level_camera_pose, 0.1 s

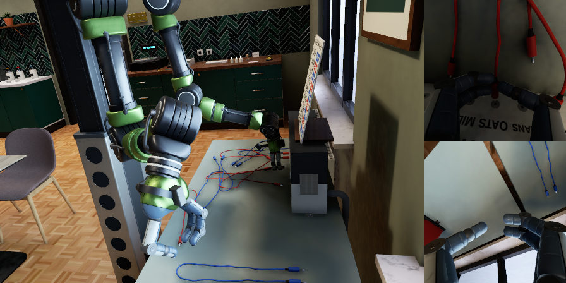R -99 381 456, 13 99 -9, 64 -2 77, 24, tips 0 -21 129, 12 20 130, -12 20 131. L 223 646 1243, 8 99 -13, 28 10 95, 4, tips 0 11 126, 12 -10 129, -12 -11 130. Base. Camera 679, -4 36 93, 99 11 0
R475595364513599491564498577024t500500500i500500500m500500500 L556661561508599487528510595004t500500500i500500500m500500500 B500500500

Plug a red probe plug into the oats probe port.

R475595364513599491564498577025t500500501 L559662560508599487528510595000t500491495i500508496m500511495
